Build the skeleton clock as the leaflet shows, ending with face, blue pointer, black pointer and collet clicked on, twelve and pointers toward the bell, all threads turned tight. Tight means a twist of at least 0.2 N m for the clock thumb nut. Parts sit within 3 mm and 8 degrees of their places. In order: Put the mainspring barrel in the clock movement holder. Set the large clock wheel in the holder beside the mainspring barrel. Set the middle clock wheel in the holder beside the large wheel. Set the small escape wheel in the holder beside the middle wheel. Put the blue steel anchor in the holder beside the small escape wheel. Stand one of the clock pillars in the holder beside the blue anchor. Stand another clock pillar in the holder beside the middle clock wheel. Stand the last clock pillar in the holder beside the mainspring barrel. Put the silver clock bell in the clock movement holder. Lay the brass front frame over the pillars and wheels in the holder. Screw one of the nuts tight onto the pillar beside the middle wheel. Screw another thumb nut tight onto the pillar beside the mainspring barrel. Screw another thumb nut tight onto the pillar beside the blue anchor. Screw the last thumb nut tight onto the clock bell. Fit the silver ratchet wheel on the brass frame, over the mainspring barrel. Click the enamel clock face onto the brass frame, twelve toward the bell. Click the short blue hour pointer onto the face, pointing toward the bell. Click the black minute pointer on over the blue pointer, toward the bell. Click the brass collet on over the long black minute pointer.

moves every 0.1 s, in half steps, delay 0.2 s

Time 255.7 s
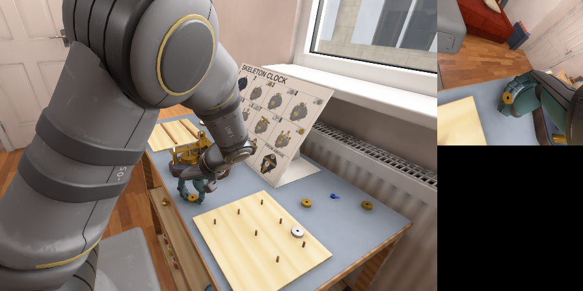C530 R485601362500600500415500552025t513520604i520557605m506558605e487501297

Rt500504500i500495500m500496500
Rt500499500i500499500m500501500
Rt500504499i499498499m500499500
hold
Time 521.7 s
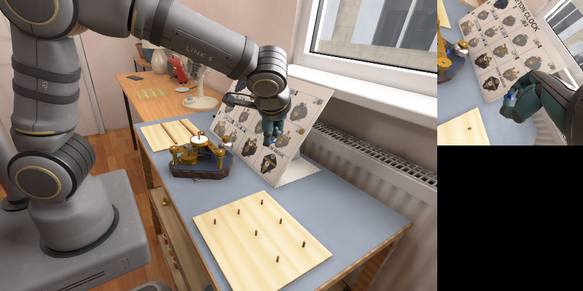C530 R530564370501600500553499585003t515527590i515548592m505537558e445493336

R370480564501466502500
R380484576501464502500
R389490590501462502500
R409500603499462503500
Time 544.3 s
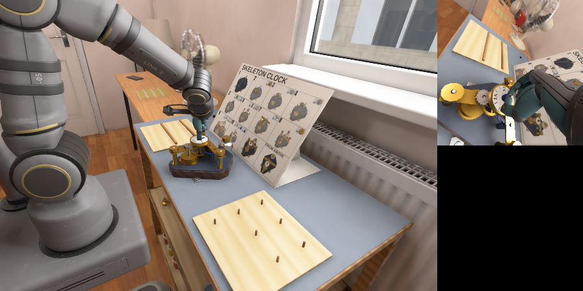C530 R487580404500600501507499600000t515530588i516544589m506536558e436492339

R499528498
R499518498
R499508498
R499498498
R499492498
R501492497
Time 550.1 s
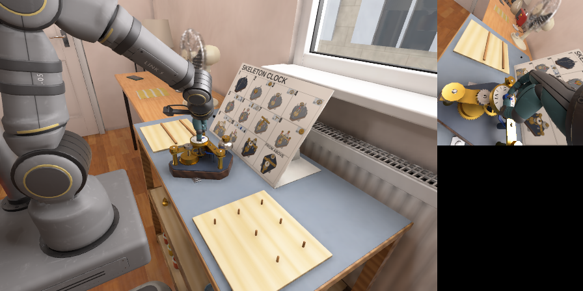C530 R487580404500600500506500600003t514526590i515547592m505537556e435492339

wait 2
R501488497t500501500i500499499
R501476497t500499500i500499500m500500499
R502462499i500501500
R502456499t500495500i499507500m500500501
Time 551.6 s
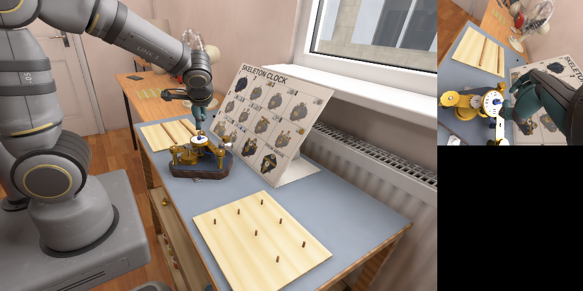C530 R487571404500600500506500600010t514524591i514556592m505536562e430491337

B500523500
B500531500
B500540500
B500547500
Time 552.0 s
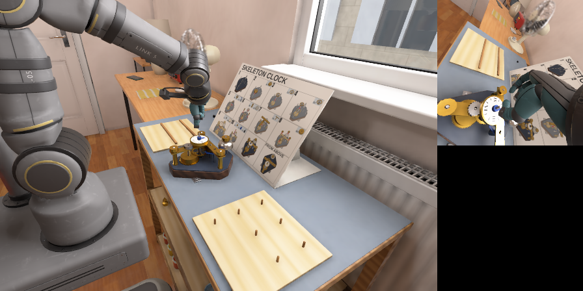C530 R485571408500600500506500600010t514523591i514556592m505536562e428491342

B499554500
B499559500
B500564500
B500567500
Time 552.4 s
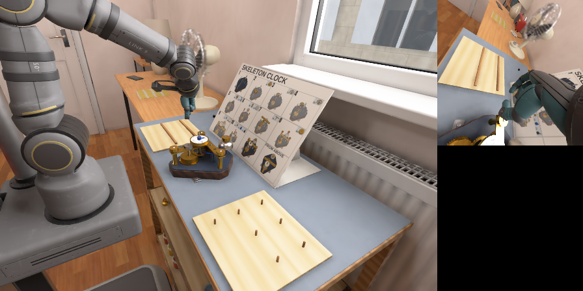C530 R475571426500600500506500600010t514523591i514556592m505536562e418491359

B500569500
B499570500
B499570500
B500568500
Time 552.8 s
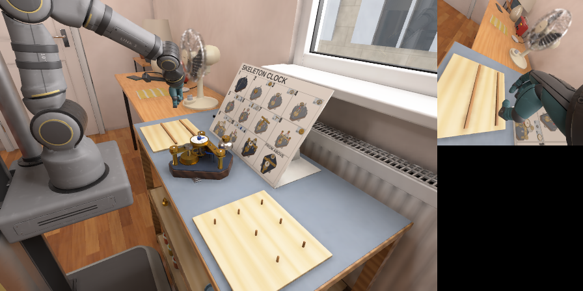C530 R462571451500600500506500600010t514523591i514556592m505536562e405491384

B500564500
B500559500
B500554500
R503498498 B500548500
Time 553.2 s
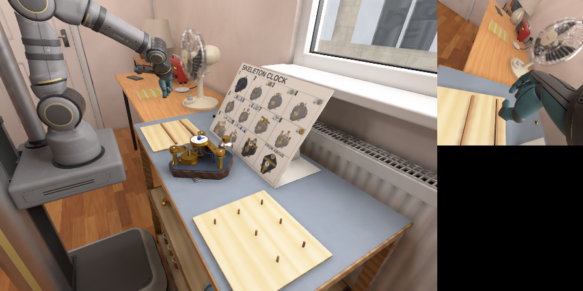C530 R447571477500600500506500600010t514523591i514556592m505536562e391491410

B499540500
B499531500
B500523500
B500514500
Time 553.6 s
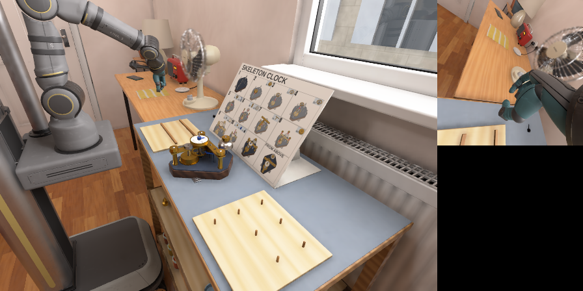C530 R437571495500600500506500600010t514523591i514556592m505536562e380491428

hold
hold
hold
hold
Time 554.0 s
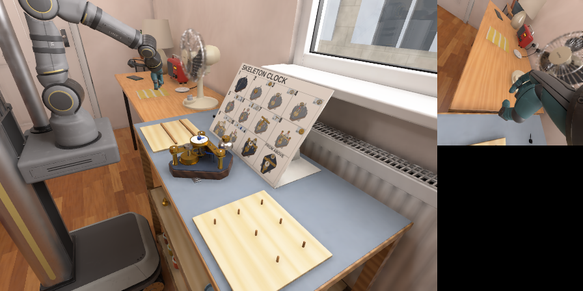C530 R434570501500600500506500600010t514523591i514556592m505536562e377491434

hold
hold
R516494499500506500500t500498500i500502500
R532492499500512500500
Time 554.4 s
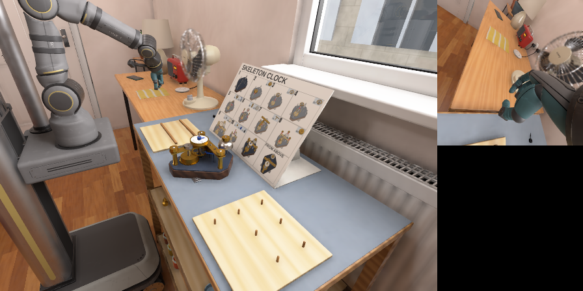C530 R434570501500600500506500600010t514523591i514556592m505536562e377491434

R559496501500522500500
R581504502500532500500
R603514502500540500500
R619522502500546500500
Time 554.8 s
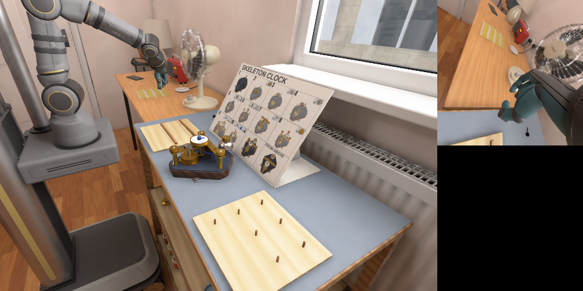C530 R440570501500600500514500599012t514522591i514557592m505536562e379491434

R626530502500550500500
R630534502502552499500
R629540503501552497500
R630544502501550497500
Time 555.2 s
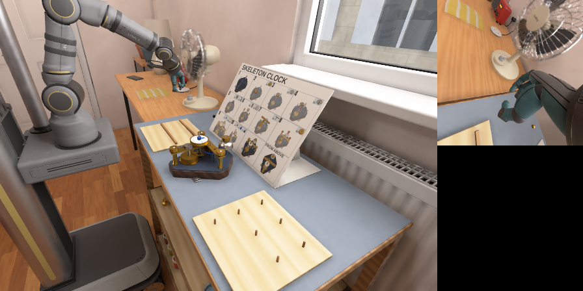C530 R459573501499600500539501592013t514522591i514558592m505536562e390493438

R629552503501550497500
R626558502501550497500
R616566501499546498500
R600568502499540498500
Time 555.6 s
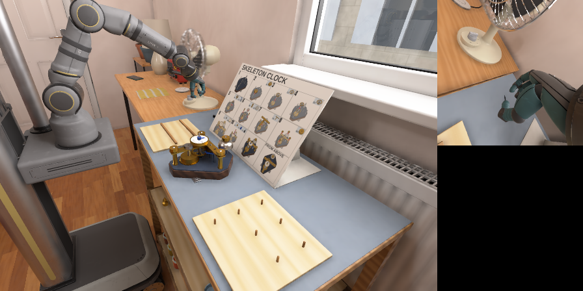C530 R480581502499600500564501577013t514522591i514558592m505536562e403499444

R572566502501528497500
R546560502501518497500
R523548500501510497500
R511534498
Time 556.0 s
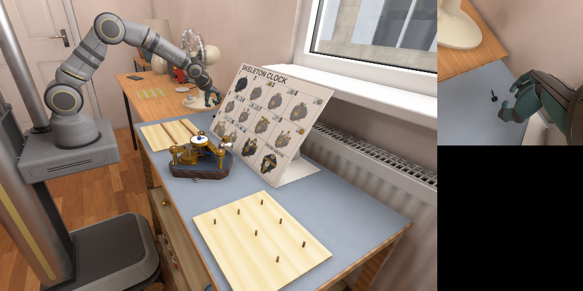C530 R495592502499600500578501562013t514522591i514558592m505536562e414508452

R503522498
R500516500
R500508500
hold
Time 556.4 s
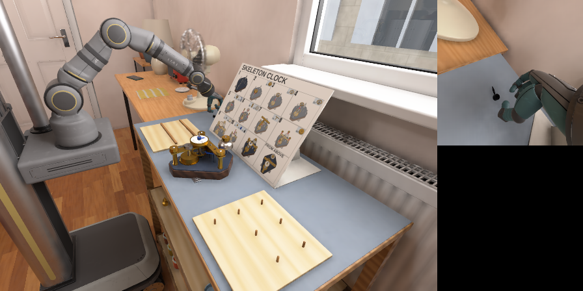C530 R497598502500600500580500560013t514522591i514558592m505536562e417512454

hold
hold
R498504504500494500500
R494510509500488500500
R492520510500486500500
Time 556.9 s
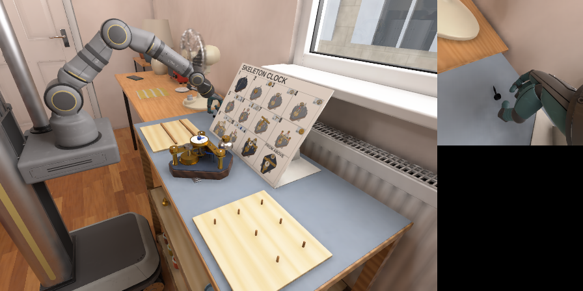C530 R497599502500600500580500560013t514522591i514558592m505536562e418512454

R492528510500488500500
R496530505500492500500
R498526504
R500520500
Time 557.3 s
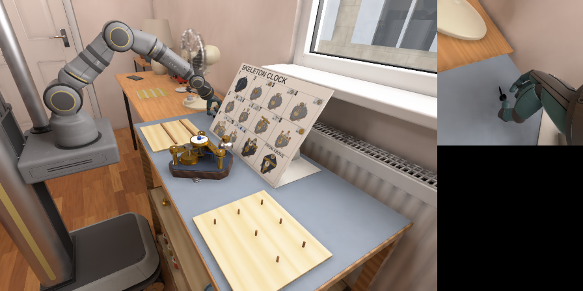C530 R496602504500600500576500565013t514522591i514558592m505536562e419513453

R500514500
R500508500
R500504500
hold
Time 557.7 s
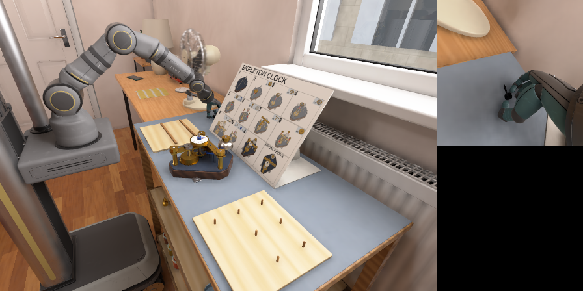C530 R496605504500600500575500566013t514522591i515557592m505536562e421515452

Rt500500499
hold
Ri499500500
hold
R498500501
Rt500500501
Ri499500501
hold
hold
R499500498
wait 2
R502500499t500503500i500497501
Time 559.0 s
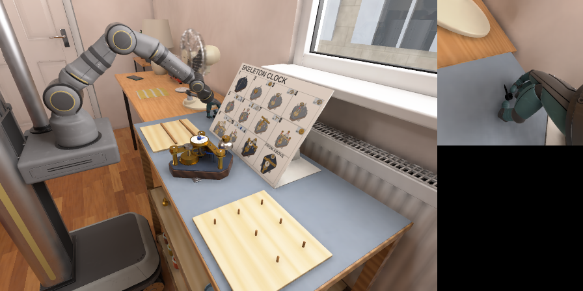C530 R496605504500600500575500566012t514522591i514557592m505536562e421515452

Rt500505500i500495500
Ri501495500
R501500497i501495500
Ri501495500
Rt500501500i500495500
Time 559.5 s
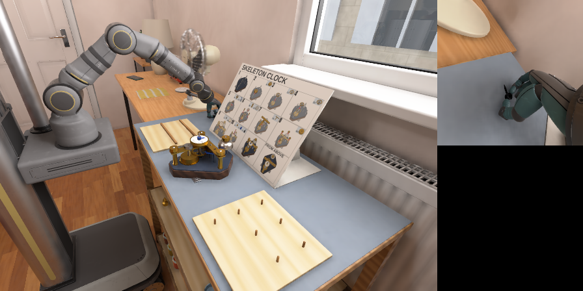C530 R496605504500600500575500566007t514525591i515553592m505536562e421515452

Rt500502500i500495500
Rt500500499i500499499
Ri500499499m500500498
Rt501503498i501497498m500500497
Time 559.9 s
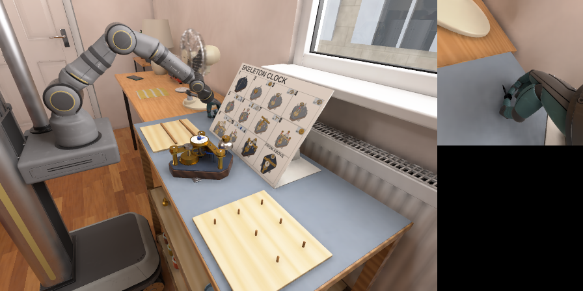C530 R496605504500600500575500566004t514526591i515549592m505536562e421515452

hold
Rm500500497
hold
hold
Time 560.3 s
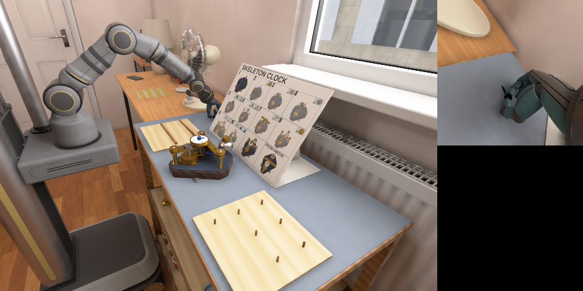C530 R496605504500600500575500566003t514527590i516548591m505536560e421515452

R502490499
R502482499
R500474500
R500474500
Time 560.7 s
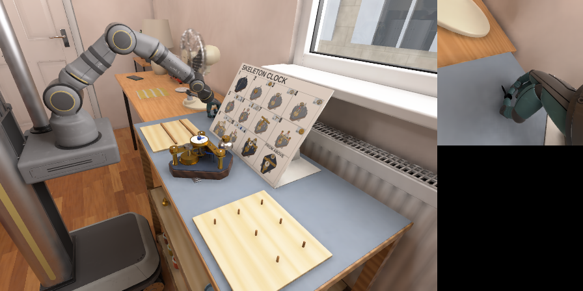C530 R496605504500600500575500566003t515527590i516548591m506536558e421515452

R500472500
R502472499
R502472499
R499472498
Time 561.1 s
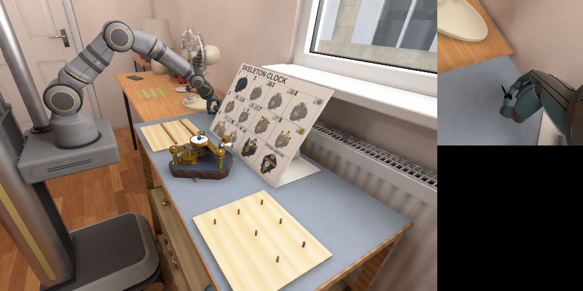C530 R496600504500600500575500566003t515527590i516548591m506536558e420513452

R499470498
R500466496
R499454484500504500500
R499438468500512500500
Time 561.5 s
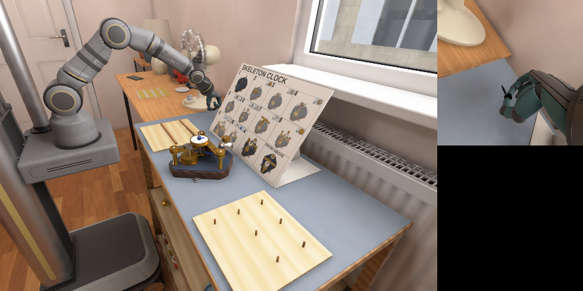C530 R496596504500600500575500566003t515527590i516548591m506536558e418511452

R495428439500522500500
R493424413500532500500
R490428389501540502500
R488434374499546503500
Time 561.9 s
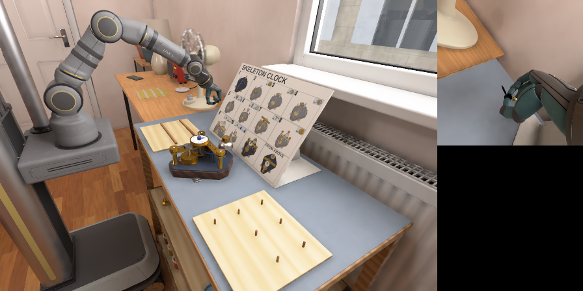C530 R496586498500600500580500560003t515527590i516548591m506536558e413507450

R488442366499548503500
R487448362498550501500
R487454362500550500500
R486460360500550500500
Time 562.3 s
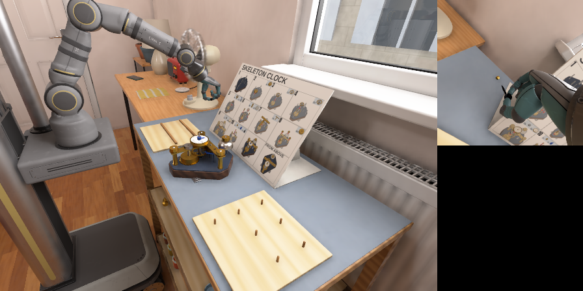C530 R494575478500600500592500538003t515527590i516548591m506536558e403499445

R488464359498550501500
R489468361498550501500
R489472361498552501500
R489476361498552501500
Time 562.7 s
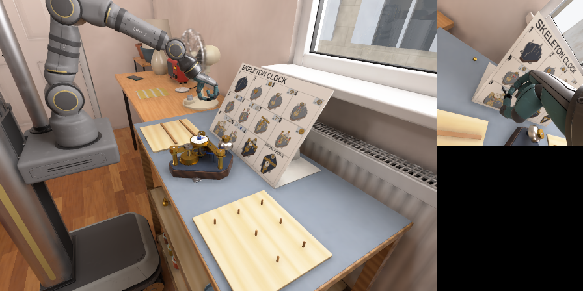C530 R491568455500600501599500511003t515527590i516548591m506536558e394494439

R488480359498550501500
R488484359498550501500
R487490362498550501500
R489496364498550501500
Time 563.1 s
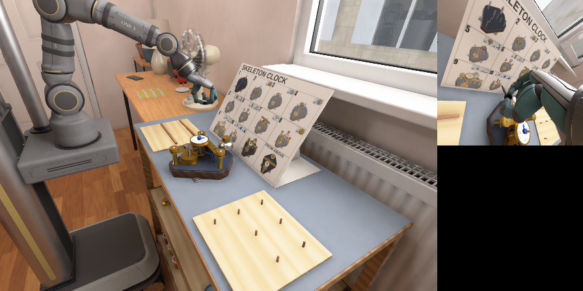C530 R489564432500600501598500482003t515527590i516548591m506536558e389493435

R490508374498546501500
R490522389498540501500
R494536422499528498500
R496546455499516498500
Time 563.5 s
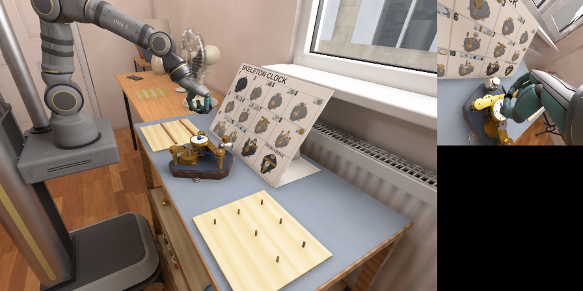C530 R487564410499600500590501456003t515527590i516548591m506536558e389493433

R499542479
R500534493498504501500
R501522497
R503516501
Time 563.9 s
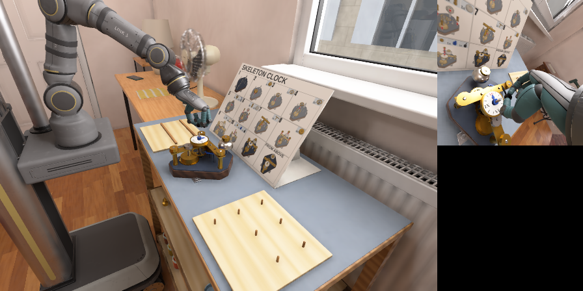C530 R486571402500600500585500448003t515527590i516548591m506536558e393494434

hold
R501506502
hold
hold
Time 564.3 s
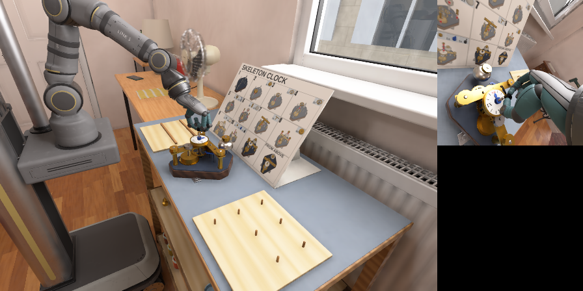C530 R486574402500600500585500447003t515527590i516548591m506536558e395494435

hold
R501502502500504500500
R499506503500508500500
R499508503500508500500
R501510502500506500500
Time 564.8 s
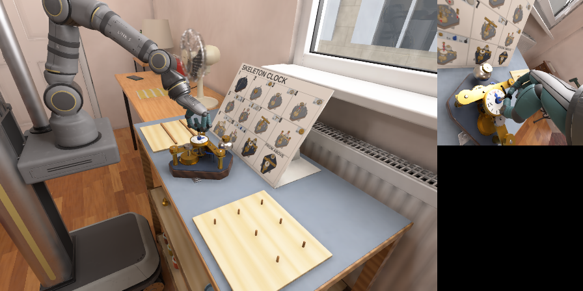C530 R486574402500600500584500446003t515527590i516548591m506536558e395494435

R500510500
R500508500
R500506500
hold
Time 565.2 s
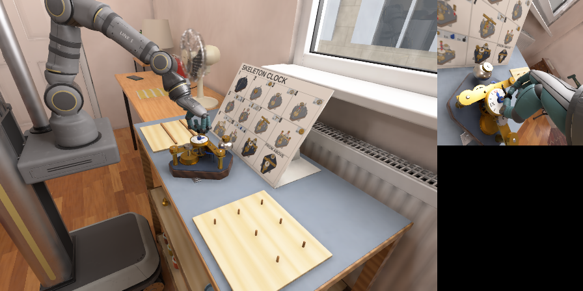C530 R486576403500600500582500443003t515527590i516548591m506536558e396495436

R503504501
R502504499
hold
R500502500
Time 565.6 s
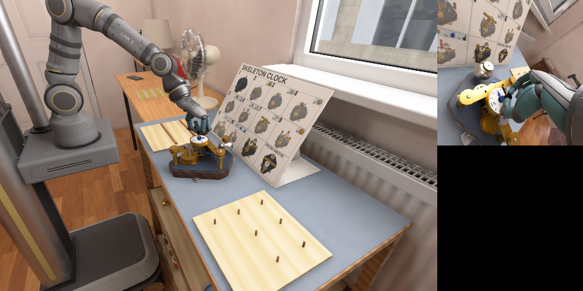C530 R486576403500600500582500443003t515527590i516548591m506536558e396495436

hold
hold
hold
R500502500
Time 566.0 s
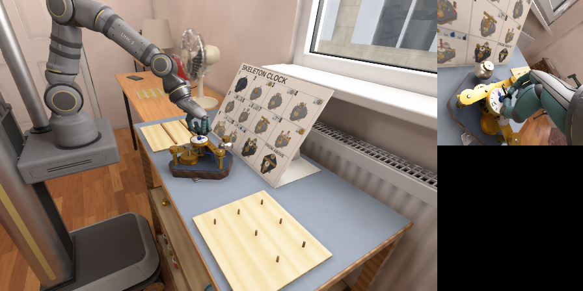C530 R486577403500600500582500443003t515527590i516548591m506536558e396495436

R500506500
R500510500
R502514499
R502512499
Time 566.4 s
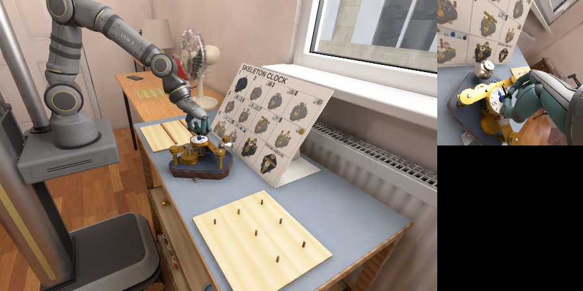C530 R486577403500600500582500443003t515527590i516548591m506536558e396495436

R502508499
R500504500
hold
hold
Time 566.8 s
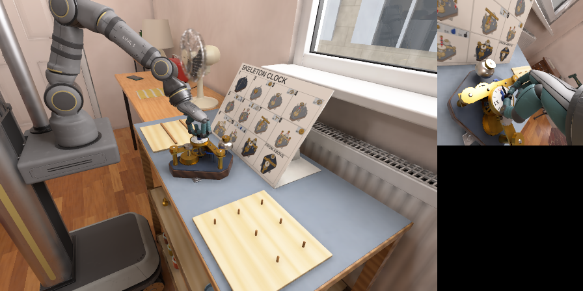C530 R486579403500600500582500443003t515527590i516548591m506536558e398495437

hold
Rt500501500i500499500
Rt500500501i500499500
Rt500499500i500501500
Rt500498500i500502500
Rt500497500i500503500
Rt500497500i500503500
Ri500505500m500500501
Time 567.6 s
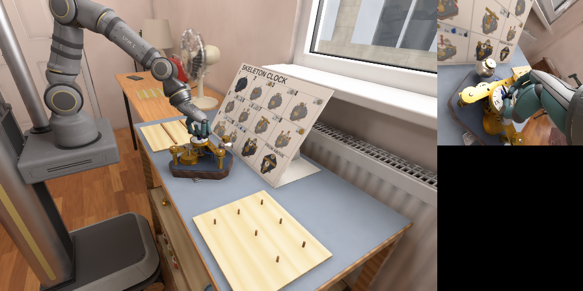C530 R486579403500600500582500443005t515525590i516550591m506536558e398495437

Rt500499500i499504500m500500502
Rm500500503
Rm500500503
hold
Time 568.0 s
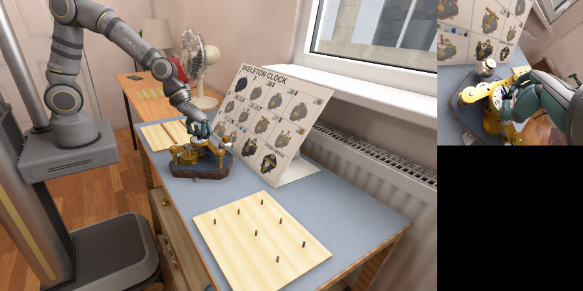C530 R486579403500600500582500443010t515523590i515554591m505536559e398495437

R503498501
R502494499m500500501
R502488499
R501484497
R501484497
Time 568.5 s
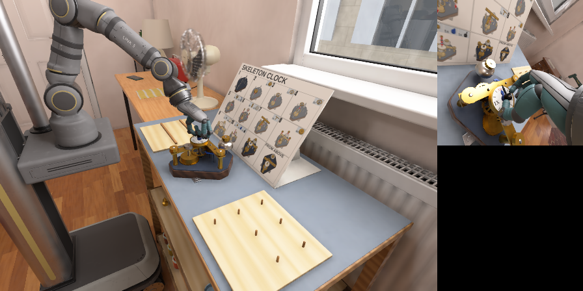C530 R486579403500600500582500443010t515523590i515555591m505536562e398495437

R501488497
hold
R500496500
hold
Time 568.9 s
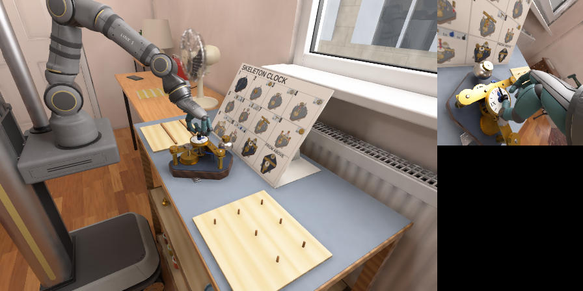C530 R486577402500600500582500443010t515523590i515555591m505536562e396495436

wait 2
Rt500503500i500498500
Rt500505500i500495500
hold
Ri500495500
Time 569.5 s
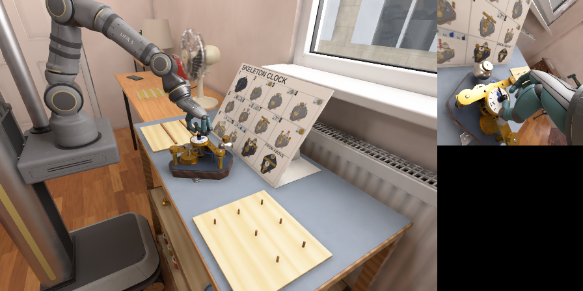C530 R486576402500600500582500443009t515523590i515555591m505536562e396495436

Rt500502500i501495500
Ri501495500
Rt500502500i501495500
Rt500503500i500495500
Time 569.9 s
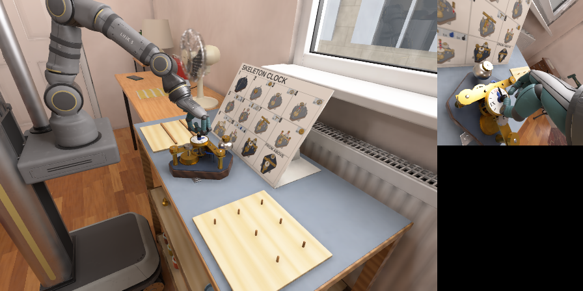C530 R486576402500600500582500443002t515528590i515549592m506536562e396495436

Rt500504500
Rt500504500
Rt500504500
R502502499t500501498i500497498
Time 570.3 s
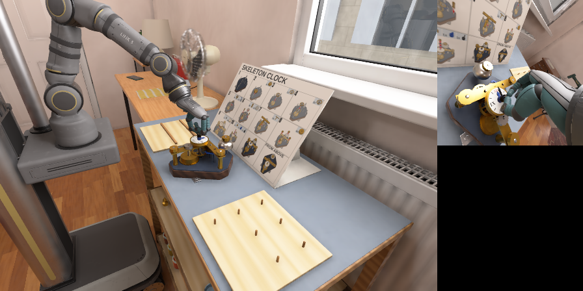C530 R486576402500600500582500443000t515531591i516543592m506536562e396495436

R502506499i501497498m500500498
R502512499m500500497
R500516500t500502499
R501520502i500498499m500500498
R501524502
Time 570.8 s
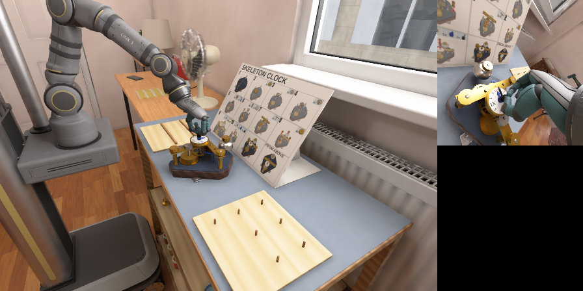C530 R486577402500600500582500443000t514530590i516543591m506536560e396495436

R501528502
R500530500m500501498
R501532502
hold
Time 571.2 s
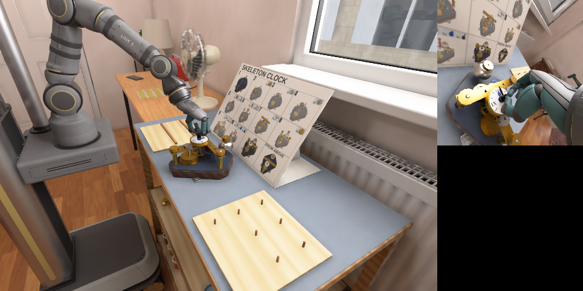C530 R487578402501600500582499443000t514530589i516543590m506536559e397495436

R498530501
hold
R498520501
R498510501
R498500501
R498492501
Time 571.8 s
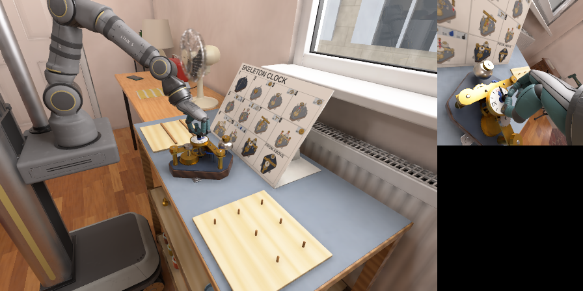C530 R487578402501600500582499443000t514529588i516543589m506537557e397495436

R500492500
hold
hold
Ri501497498
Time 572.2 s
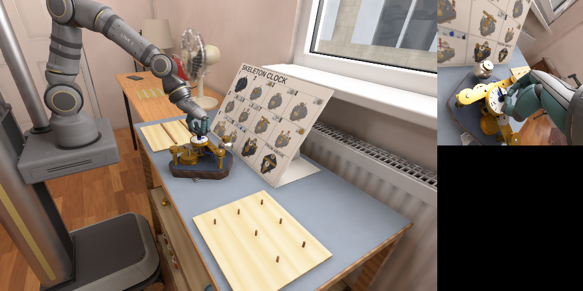C530 R486577402500600500582500443000t514531590i516543591m506537557e396495436

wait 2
Rt500501499i500498499
Rt500501500i499500500
R501498502t500499500i500501500
Rt500498500i500502500
Rt500497500i500503500
Rt500494500i499508500m500500502
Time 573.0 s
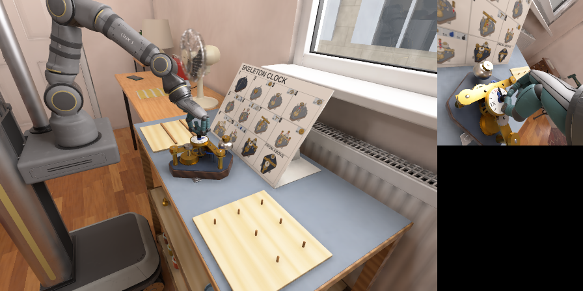C530 R486577402500600500582500443000t514530590i516543591m506537557e396495436

Rt500493500i498511500m500500503
Rt500495500m500499504
Rt500498500
Rm500500502
